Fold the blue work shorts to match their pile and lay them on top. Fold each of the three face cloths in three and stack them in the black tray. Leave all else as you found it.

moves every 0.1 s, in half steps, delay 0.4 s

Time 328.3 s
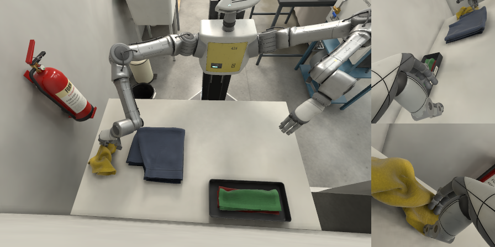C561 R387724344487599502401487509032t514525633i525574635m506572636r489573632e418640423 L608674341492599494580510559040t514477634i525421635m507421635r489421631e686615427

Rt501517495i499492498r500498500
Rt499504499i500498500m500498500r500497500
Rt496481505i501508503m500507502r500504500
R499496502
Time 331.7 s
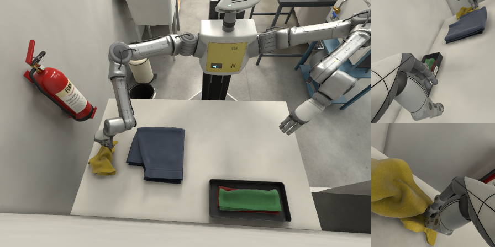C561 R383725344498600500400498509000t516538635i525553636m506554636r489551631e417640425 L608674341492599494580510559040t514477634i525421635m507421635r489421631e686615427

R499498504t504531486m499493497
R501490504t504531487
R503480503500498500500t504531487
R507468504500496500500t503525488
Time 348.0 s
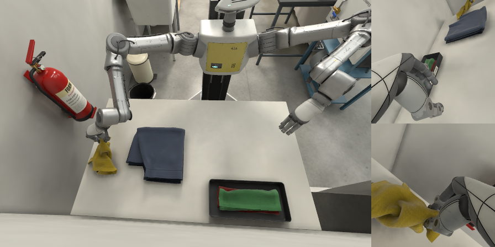C561 R384706342497600499400497494001t516537635i526553635m509555636r489552632e415634431 L608674341492599494580510559040t514477634i525421635m507421635r489421631e686615427

R515444507500490500500t504535485
R513444506499488502500t504535485
R513446506499488502500t504535485
R512452508499488502500t504535485
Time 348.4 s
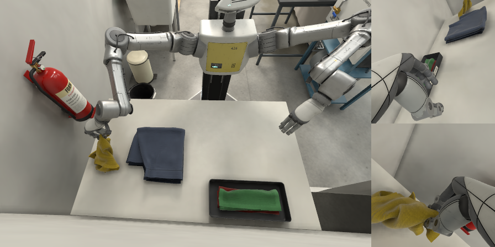C561 R388694343496600499401496486001t516537635i526553635m509555636r489552632e415628436 L608674341492599494580510559040t514477634i525421635m507421635r489421631e686615427

R508460507500490500500t504535485
R506468506500492500500t504535485
Rt504535485
R503492503t504535485
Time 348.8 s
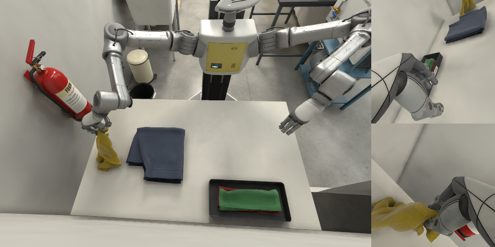C561 R390683343495600499402495478001t516537635i526553635m509555636r489552632e414626441 L608674341492599494580510559040t514477634i525421635m507421635r489421631e686615427

Rt504535485
Rt504535485
Rt504535485
Rt504535485
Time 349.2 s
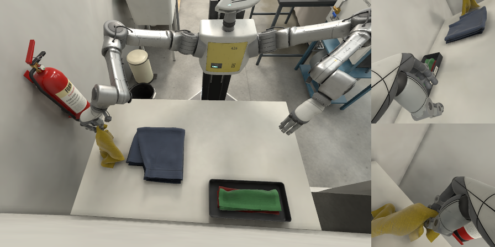C561 R391679344495600499403495475001t516537635i526553635m509555636r489552632e414625442 L608674341492599494580510559040t514477634i525421635m507421635r489421631e686615427

Rt504535485
Rt504535485
Rt504535485
Rt504535485
R501488503500498500500t504535485
R501474503t504535485
R501456504500496500500t504535485
R501444504500494500500t504535485e508482502
R503434505499492502500t504535485
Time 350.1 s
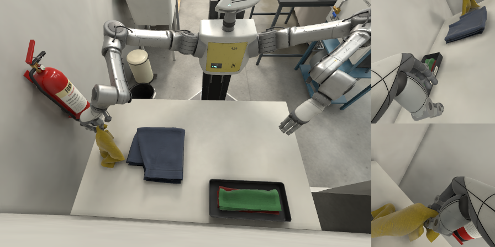C561 R391679344495600499403495475001t516537635i526553635m509555636r489552632e414625442 L608674341492599494580510559040t514477634i525421635m507421635r489421631e686615427

R505428504499492502500t504535485
R504428506500492500500t504535485
R505430504500490500500t504535485
R505428504500490500500t504535485
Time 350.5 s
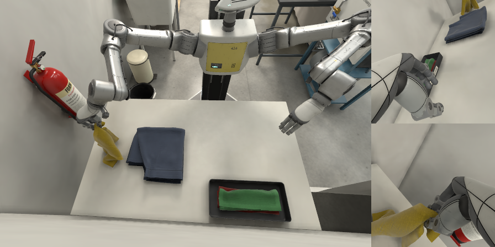C561 R391670344495600499404495472001t516537635i526553635m509555636r489552632e415623444 L608674341492599494580510559040t514477634i525421635m507421635r489421631e686615427

R504428506500490500500t504535485
R509430505500490500500t504535485e514478496
R509432505500490500500t504535485
R515430505500490500500t504535485
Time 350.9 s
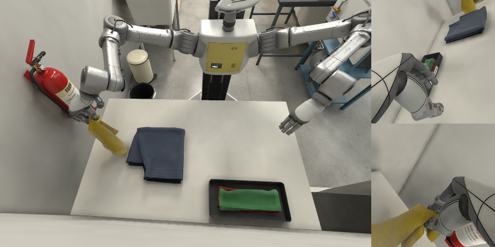C561 R391656345495600498406495466001t516537635i526553635m509555636r489552632e416620445 L608674341492599494580510559040t514477634i525421635m507421635r489421631e686615427

R520432504500490500500t504535485
R526434504499490502500t504535485m497489495
R530434503499490502500t504535485
R532438504500490500500t504535485
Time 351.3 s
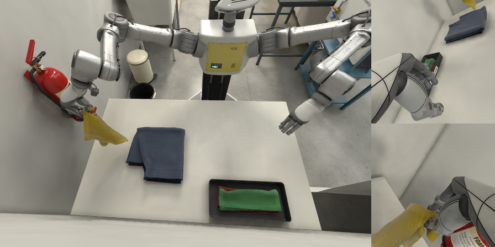C561 R393642345496600498409495459001t516537635i526553635m509555636r489552632e418616445 L608674341492599494580510559040t514477634i525421635m507421635r489421631e686615427

R535442503500490500500t504535485m499488494e520474490
R528454503500490500500t504535485e517476493
R522462503t504535485
R514478502500496500500t504535485
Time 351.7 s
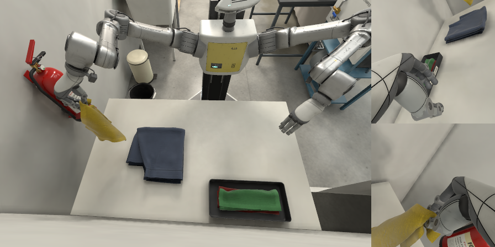C561 R398629346495600498412495453001t516537635i526553635m506555636r489552632e421612443 L608674341492599494580510559040t514477634i525421635m507421635r489421631e686615427

Rt504535485
Rt504535485
Rt504535485
Rt504535485
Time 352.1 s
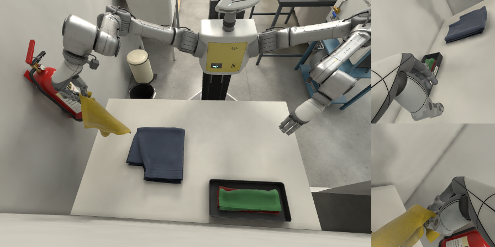C561 R403621346496600497415495448001t516537635i526553635m506555636r489552632e423608443 L608674341492599494580510559040t514477634i525421635m507421635r489421631e686615427

Rt504535485
Rt504535485
Rt504535485
Rt504535485
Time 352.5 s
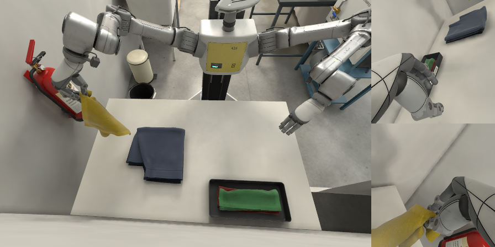C561 R403620346495600498415495448001t516537635i526553635m506555636r489552632e423608443 L608674341492599494580510559040t514477634i525421635m507421635r489421631e686615427

Rt504535485
Rt504535485
Rt504535485
Rt504535485
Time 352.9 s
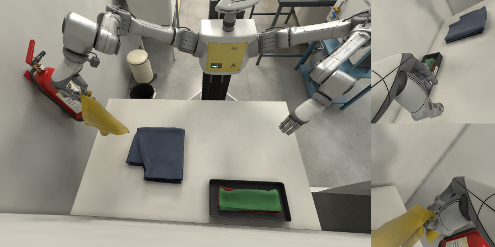C561 R403620346495600498415495448001t516537635i526553635m506555636r489552632e423608443 L608674341492599494580510559040t514477634i525421635m507421635r489421631e686615427

Rt504535485
Rt504535485
Rt504535485
Rt504535485
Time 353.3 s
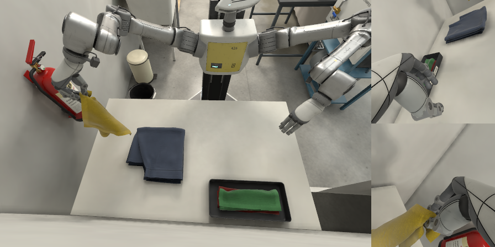C561 R403620346495600498415495448001t516537635i526553635m506555636r489552632e423608443 L608674341492599494580510559040t514477634i525421635m507421635r489421631e686615427

Rt504535485
Rt504535485
Rt504535485
Rt504535485
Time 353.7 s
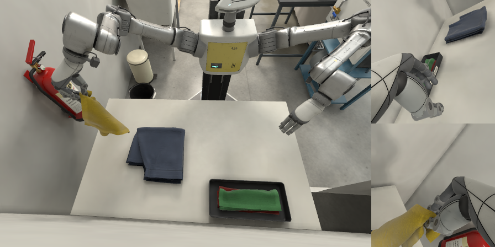C561 R403620346495600498415495448001t516537635i526553635m506555636r489552632e423608443 L608674341492599494580510559040t514477634i525421635m507421635r489421631e686615427

Rt504535485
Rt504535485
Rt504535485
Rt504535485
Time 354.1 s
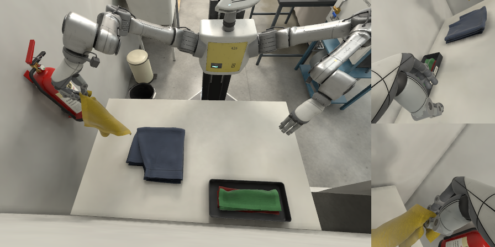C561 R403620346495600498415495448001t516537635i526553635m506555636r489552632e423608443 L608674341492599494580510559040t514477634i525421635m507421635r489421631e686615427

Rt504535485
Rt504535485
Rt504535485
Rt504535485
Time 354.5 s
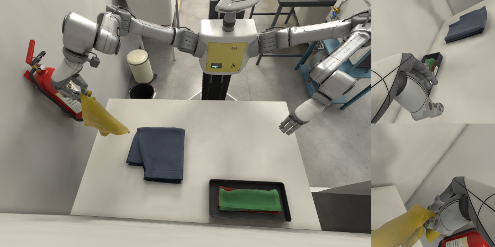C561 R403620346495600498415495448001t516537635i526553635m506555636r489552632e423608443 L608674341492599494580510559040t514477634i525421635m507421635r489421631e686615427

R510496503t504535485 L501498503501498503500
R522494503500498500500t504535485 L499498502503496505500
R539490502500496500500t504535485 L499496502505492510500
R552488502500494500500t504535485 L497494501506490513500
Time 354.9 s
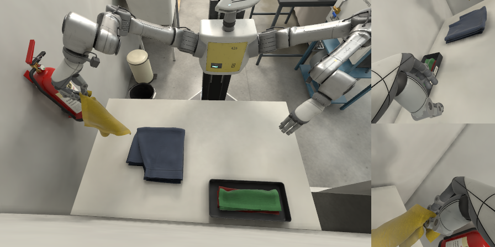C561 R403620346495600498415495448001t516537635i526553635m506555636r489552632e423608443 L608674341492599494580510559040t514477634i525421635m507421635r489421631e686615427

R563488501500494500500t504535485 L498494499508488513500
R569488501501494498500t504535485 L496494499508488513500
R571490502501494498500t504535485e517484493 L496494501508486515500
R571490502501494498500t504535485e520482492 L496494501508486515500
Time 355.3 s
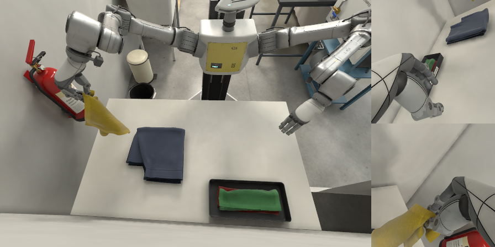C561 R408620346495600497416495446001t516537635i526553635m506555636r489552632e424608443 L608673341487599496577512563040t514477634i525421635m507421635r489421631e687616428

R571490502500494500500t504535485e518484489 L497494501510486516500
R571490502500494500500t504535485e519484487 L496492501510488516500
R570492499501494498500t504535485 L494494500508488515500
R569492501501494498500t504535485 L494494500508486515500
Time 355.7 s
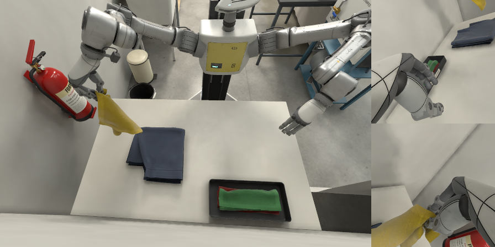C561 R422618345496600497418495443001t516537635i526553635m506555636r489552632e426605442 L606673341478598500570516570040t514477634i525421635m507421635r489421631e687616428

R569492501501494498500t504535485 L494494500508486513500
R569494501501494498500t504535485 L493494502508488513500e496496499
R569494501501494498500t504535485 L493494502508488515500
R569496501500494500500t504535485e526480483 L493494502508488515500
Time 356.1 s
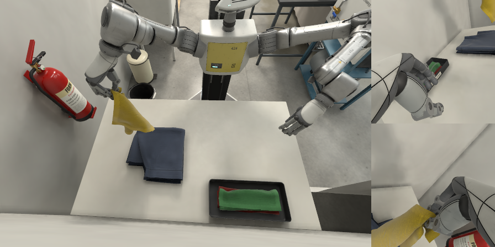C561 R436616345496600497421496439001t516537635i526553635m506555636r489552632e430602440 L605671341467594504561518577040t514477634i525421635m507421635r489421631e688617429

R571496502t504535485e528480484 L494494500510488516500
R571496502501496498500t504535485e529482482 L493494502510488516500
R569498501501494498500t504535485e529484480 L493494502508486515500
R567498500t504535485 L493494502508486513500
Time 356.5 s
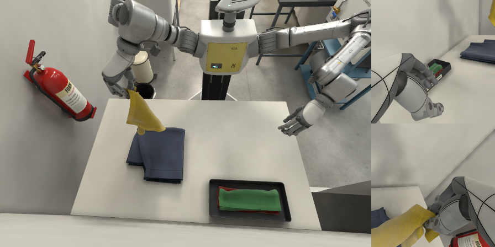C561 R451616345497600498423496436000t516537635i526553635m506555636r489552632e434599437 L603670340457590506552519583040t514477634i525421635m507421635r489421631e688617430

R569498501501496498500t504535485 L491494501508488513500
R569498501501496498500t504535485 L491494501508488513500
R569500501501496498500t504535485 L491494501508488515500
R569502501501496498500t504535485 L491494501508488515500
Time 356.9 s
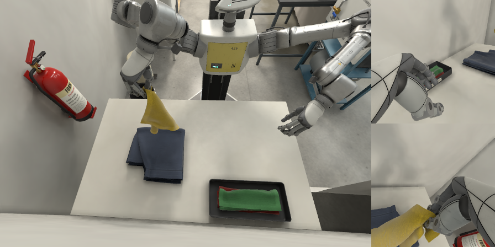C561 R465615344497600498425496434000t516537635i526553635m506555636r489552632e440595434 L601669340447585507542518589040t514477634i525421635m507421635r489421631e688616430

R566502502501496498500t504535485e540484481 L491494503508488515500
R567502500t504535485 L491494503508488513500
R566502502500496500500t504535485 L491494503508486513500
R567504500501496498500t504535485 L491494503508486515500
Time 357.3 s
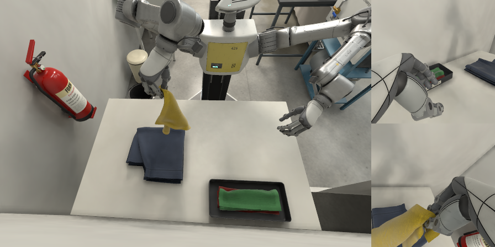C561 R478616344498600498426497432000t516537635i526553635m506555636r489552632e445593431 L600668340440579508534517593040t514477634i525421635m507421635r489421631e688616431

R567506500501496498500t504535485 L489494503508486515500
R567506500501496498500t504535485 L489496503510488516500
R567506500t504535485 L487494502510488514500
R567508500501498498500t504535485e548488480 L489496503510486514500
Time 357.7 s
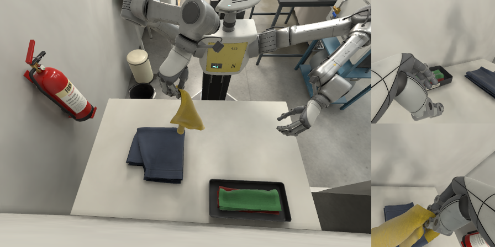C561 R493616344498600498428497430000t516537635i526553635m506555636r489552632e454589427 L598667340430571506522513597040t514477634i525421635m507421635r489421631e687613432

R568508503501498498500t504535485 L486494504508486515500
R566508502501496498500t504535485 L486494504508486515500
R565508502t504535485 L486494504508488513500
R559508500501498498500t504535485 L489496503508488513500
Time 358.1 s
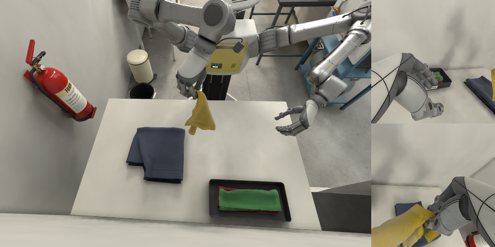C561 R508618343499600499430498429000t516537635i526553635m506554636r489552632e463587422 L595666340423563504512509599040t514477634i525421635m507421635r489421631e684608432

R550508501t504535485 L491498503507490511500
R537506501t504535485 L493496502506492508500
R520502502t504535485
Rt504535485
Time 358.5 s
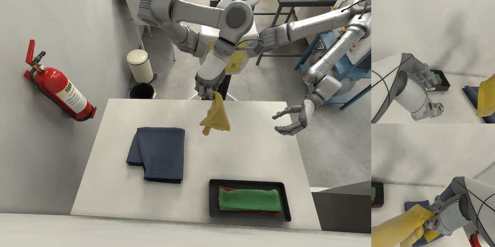C561 R522620343499600500431499428000t516537635i526553635m506554636r489552632e472586419 L593665340416555500502503600040t514477634i525421635m507421635r489421631e678601432

Rt504535485 L497498503
R497498503t504535485
Rt504535485
Rt504535485
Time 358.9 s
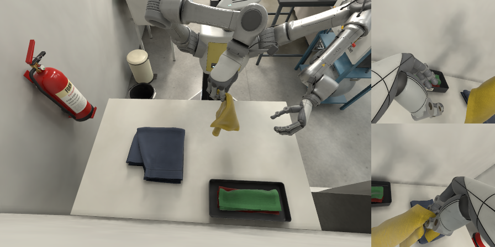C561 R529621343500600500431500428000t516537635i526553635m506554636r489552632e476586417 L592664339413550498498500600040t514477634i525421635m507421635r489421631e676599432

Rt504535485 L497496503
R494500504t504535485 L494496504
Rt504535485
Rt504535485
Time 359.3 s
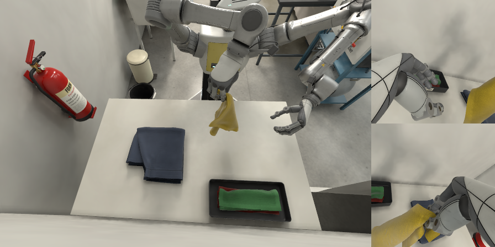C561 R529621343500600500431500428000t516537635i526553635m506554636r489552632e476586417 L592664340414550498498500600040t514477634i525421635m507421635r489421631e676599432

Rt504535485
Rt504535485
Rt504535485
Rt504535485
